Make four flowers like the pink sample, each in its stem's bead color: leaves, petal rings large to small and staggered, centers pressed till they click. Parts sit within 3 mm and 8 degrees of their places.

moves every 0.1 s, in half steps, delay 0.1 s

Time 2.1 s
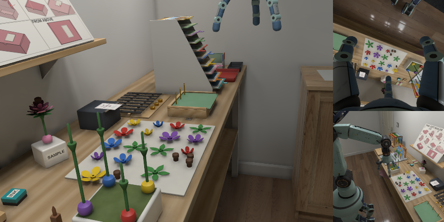C521 R550522444500600499454499411142t500418647i571541647m429541647e622435401

hold
B504503504
B515510515
B527519529
B536525538
B537525538
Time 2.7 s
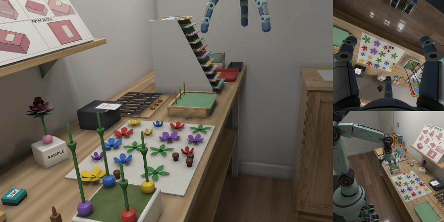C521 R535522436500600499461499408142t500418647i571541647m429541647e609435399

B531521531
B518512519
hold
hold
hold
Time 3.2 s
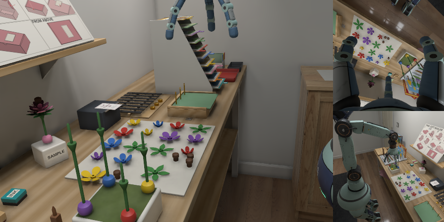C521 R522522429501600499467500406142t500418647i571541647m429541647e598435397

hold
hold
hold
hold
hold
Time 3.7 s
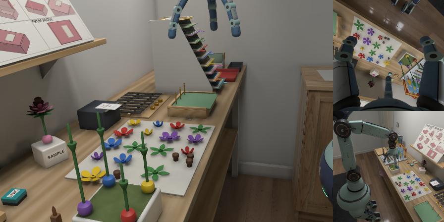C521 R523522429500600499467499406142t500418647i571541647m429541647e599435397

hold
hold
hold
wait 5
R488512497t500504500i496498500m504498500
R477526493500502500500t500512500i490494500m510494500
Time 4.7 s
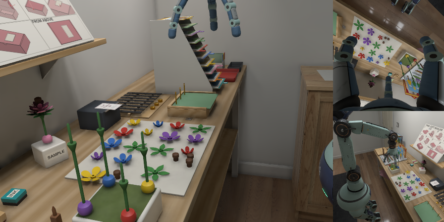C521 R522523429501600499467499406142t500419647i570540647m430540647e598435398

R472538493500504500500i490494500m510494500
R474544492500506500500t500510499i491495499m509495499
R474544492501506502500t500506500i491495500m509495500
R477544493501506502500t500505500i490495500m510495500
R477544493500508500500t500505500i490494500m510494500
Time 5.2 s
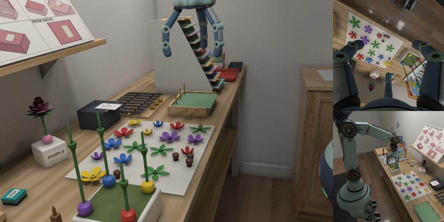C521 R515533427500600500463500407114t500434647i556532647m444532647e591436400

R477546493498508501500t500507500i490494500m510494500
R480546494498508501500t500508500i490494500m510494500
R480546494500510500500t500508500i490494499m510494499
R477546493501510502500t500508500i490494496m510494496
R477546493501510502500t500508500i490494491m510494491
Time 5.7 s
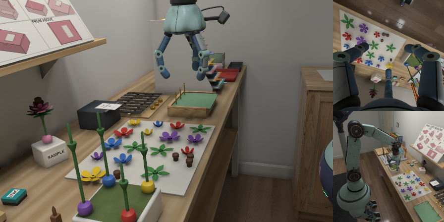C521 R508547425501600499454500411080t500446647i539522645m461522645e579439404

R480544494500510500500t500509500i488493487m512493487
R480546494500510500500t500511496i490494490m510494490
R480546494501510502500t500512492i490495494m510495494
R480546494501510502500t500512489i491495498m509495498
R480546494500510500500t500512490i495497500m505497500
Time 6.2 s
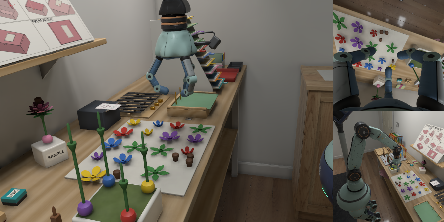C521 R503558424500600500446500416047t500461641i524514633m476514633e571442406

R478546495500510500500t500510493i496497500m504497500
R480546494501510502500t500508497i496497500m504497500
R480546494501510502500t500506499
R480546494498510501500t500505500
R480546494498510501500t500504500i499500500m501500500
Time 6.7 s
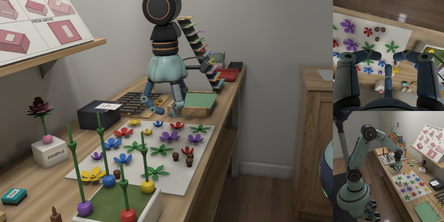C521 R497572422501600499438500422026t500476633i517509633m483509633e558449408

R480546494501510502500t500503499i498499499m502499499
R481546493501508502500t500504498i495498497m505498497
R481548491500508500500t500501499i499499499m501499499
R480546494500508500500t500503499i497498498m503498498
R478546495500508500500t500501502i503501502m497501502
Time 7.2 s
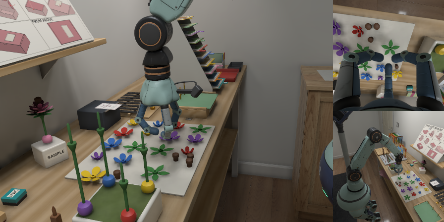C521 R491585420500600500432500427019t500480631i514508631m486508631e548457409

R480546494501506502500
R480546494501504502500t500500501
R482546495500504500500
R484540494
R487530495
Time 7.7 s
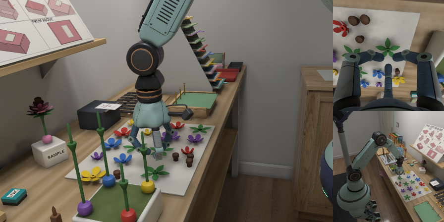C521 R486597419501600500428500430022t500481633i517509633m483509633e538466410

R493516499
hold
hold
R500500500
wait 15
R502516504
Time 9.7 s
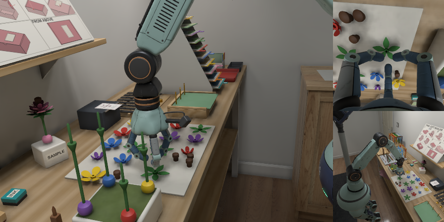C521 R485599419500600500428500430022t500481633i517509633m483509633e537468410

R503532505
R503538505
R503532505
R503528503
R501522502
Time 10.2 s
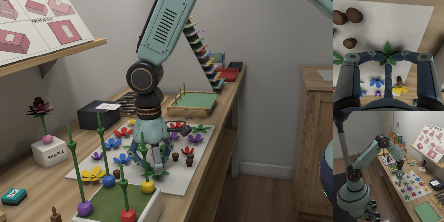C521 R486607420500600500428500430022t500481633i517509633m483509633e533473411

R500512500
hold
R500502500500498500500t500505500i496498500m504498500
hold
Rm504498500
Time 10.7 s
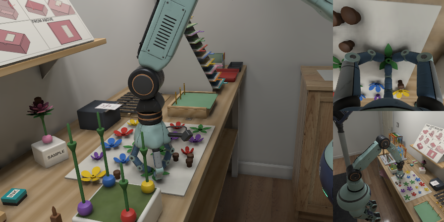C521 R486609420500600500429500430017t500484632i515508632m485508632e533474412

Rt500504501i496498501m504498500
Ri496498501m504498500
Rt500499500m500501500
Rt500500499i498499498m502499498
Rt500502498i497499497m504498497
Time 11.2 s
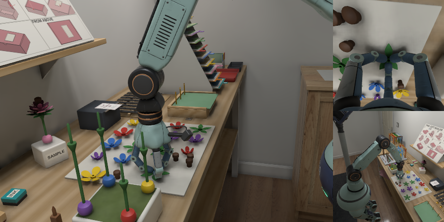C521 R486609420500600500429500430010t500487633i511506633m488507633e533474412

Ri498499498
Rt500502499m503498498
R499496498
R499488498
R500474500
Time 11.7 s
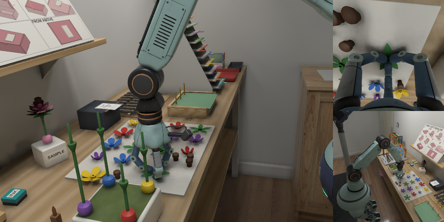C521 R486608420500600500429500429009t500488632i511506632m489506632e533473411

R500460500
R502456499
R502462499
R500474500
hold
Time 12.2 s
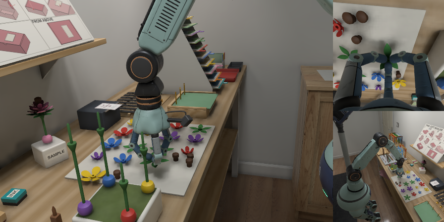C521 R486599420500600500429500429009t500488632i511506632m489506632e538467410

R498498501
hold
hold
R498476492
R496448482500498500500
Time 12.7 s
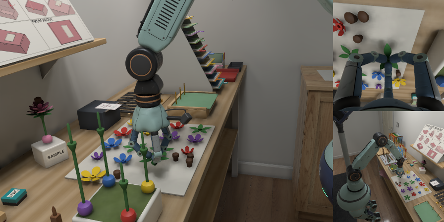C521 R486596419500600500429500429009t500488632i511506632m489506632e539465410

R495424471500496500500
R494412463500494500500
R493406457500494500500
R491408451502492499500
R489412443502492499500
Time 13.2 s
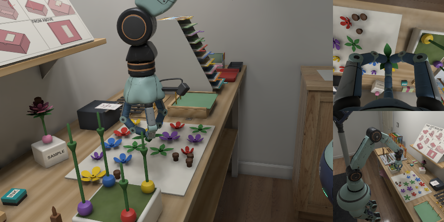C521 R484573409500600501433501426009t500488632i511506632m489506632e550454403

R488418437499492498500
R487428429499492498500i498499498
R485440419500490500500m502498499
R482454409500492500500
R482470405500492500500
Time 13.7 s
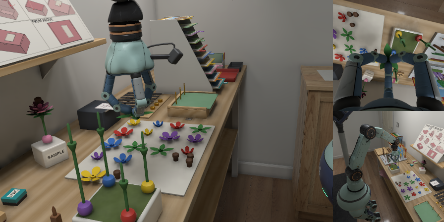C521 R480554388500600502439501420009t500487632i510506631m489506632e556450395

R482488405500494500500
R484498408500496500500
R488502431
R491504456
R495502480
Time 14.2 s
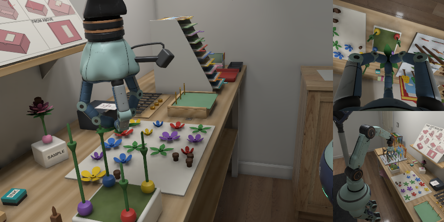C521 R476553367500600503442502419009t500487632i510506631m489506632e552453387

hold
hold
hold
hold
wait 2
R503514492501498502500
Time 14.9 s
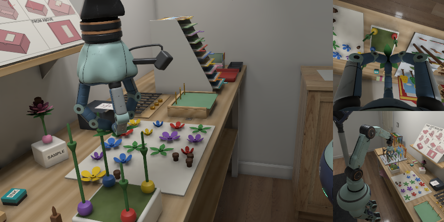C521 R476553367500600502442502419009t500487632i510506631m489506632e552453387

R506526484503498505500
R506530480504498505500
R506530480504498505500
R506530480503498507500
R506526484503498507500
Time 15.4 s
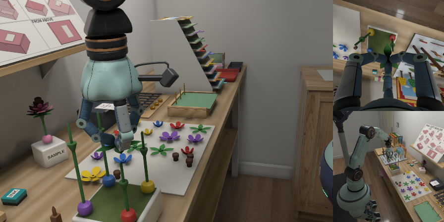C521 R477560363496600505443502418009t500487632i510506631m489506632e551454384

R504518489
R503514497
R499512498
R500512500
R500516500i499498499m503498498
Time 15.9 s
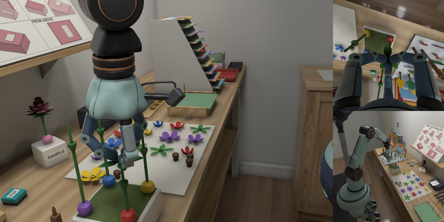C521 R478565361493600506444502417009t500487632i510506631m489506632e550455382

R500520500
R500526500
R500530500i499499500m502499499
R502530499i499500500
R502526499
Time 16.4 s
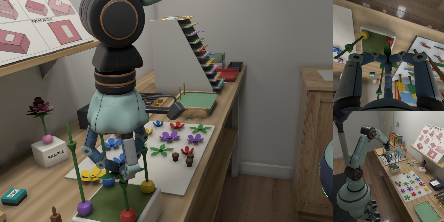C521 R478571361494600506444502417009t500487632i511505632m489506632e547457382

R500516500t500501499i498500499
Rm503499498
Rt500502499
Rt500502499
Rt500501499m502499498
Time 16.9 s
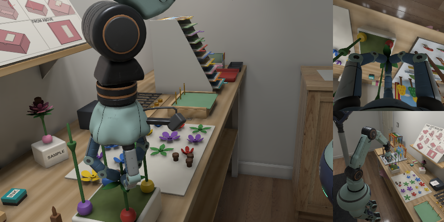C521 R478574361493600506444502417009t500487632i510505631m488506632e546458381

Ri500499500m501499500
Rt500499500i501501500m499500500
Rt500497500i503502500m497502500
Rt500495500i505503500m496503500
Ri505503501m496503500
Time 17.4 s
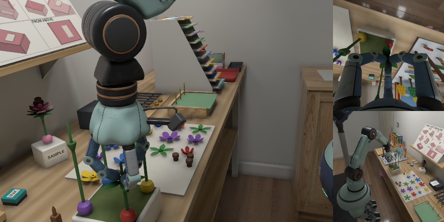C521 R478574361493600506444502417012t500485632i511506631m487507632e546458381

R500500500
hold
Ri502501501
hold
R500498500
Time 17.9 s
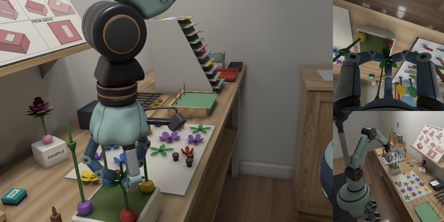C521 R478574361493600506444502417021t500482632i516509632m483509633e546458381

R500488500
R500476500
R500458500
R503444507t500494501i505503500m495503500
R513448534502498499500t500485503i515509505m485509505
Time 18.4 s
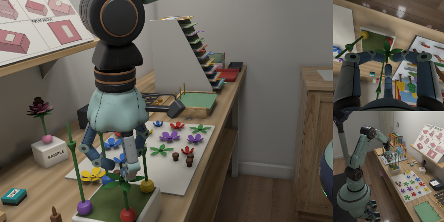C521 R478565361493600506444501417023t500480632i517509633m483509633e550455383

R525458563501496497500t500484504
R529466586501492497500t500489504
R526472598503490497500
R517484603505488496500
R509496604505488496500
